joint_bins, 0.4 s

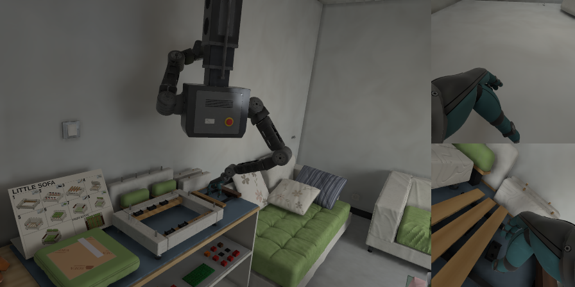R joints -32 33 -34 110 1 -30 7, 209 -123 58, -1 0 -100, 77 64 -1, 55, tips 15 12 124, 23 82 125, 6 82 125, -10 40 66. L joints 133 -8 -84 68 57 -89 19, 530 -138 911, 67 51 -54, -71 65 -27, 96, tips 15 12 123, 21 -106 124, 4 -106 125, -13 -107 122. Torso joints 584. Base. Camera -1442 463 864, 92 -31 -25, -30 -95 9

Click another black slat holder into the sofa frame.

133 127 124 117 131 136 126 146 128 128 128 128 128 128 128 128 128 128 128 128 128 128 128 128 128 128 128 255 128 128 128 128 128 128 128 128 128 128 128 128 128 128 128 128
